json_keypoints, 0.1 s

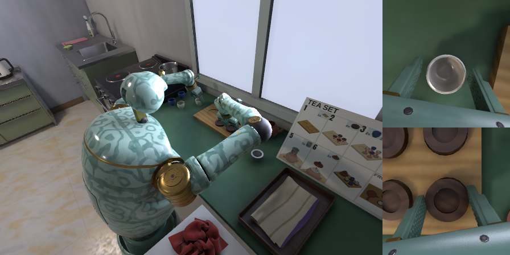R 615 4 820, 34 8 -94, 22 -98 0, 58. L 669 359 819, 35 -1 -94, 2 -100 1, 66. Base. Camera 13 -567 1519, 40 66 -64, 80 -59 -12
{"right": {"points": [574.6, -5.9, 932.9, 606.7, 41.6, 820.5, 623.6, -34.3, 820.1]}, "left": {"points": [626.9, 359.4, 931.7, 669.5, 315.8, 819.9, 668.2, 401.4, 818.8]}, "base": [0.0, 0.0, 0.000]}

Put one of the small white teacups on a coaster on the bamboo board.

{"right": {"points": [575.1, -5.7, 933.2, 608.2, 37.0, 820.7, 622.9, -29.3, 820.4]}, "left": {"points": [626.5, 359.5, 930.9, 669.1, 319.4, 819.0, 667.9, 398.0, 818.0]}, "base": [0.0, 0.0, 0.001]}
